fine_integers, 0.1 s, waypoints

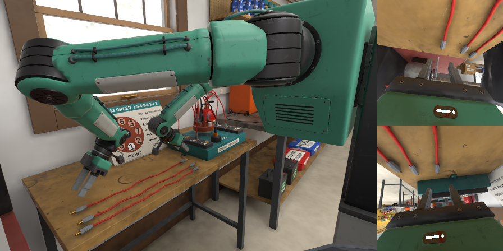R 581 -19 79, 8 -72 -69, 99 12 -1, 44. L 585 458 77, 1 67 -74, -100 2 0, 44. Base. Camera -89 652 446, 66 -71 -26, -74 -67 -3
58104,-1890,7888,16226,18416,-6995,4426,58539,45844,7722,-17768,18039,6782,4419,0,0,0

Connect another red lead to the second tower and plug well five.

58052,-1630,6061,16122,18457,-7009,4426,58459,46329,6259,-17648,17945,6867,4419,-90,-26,2
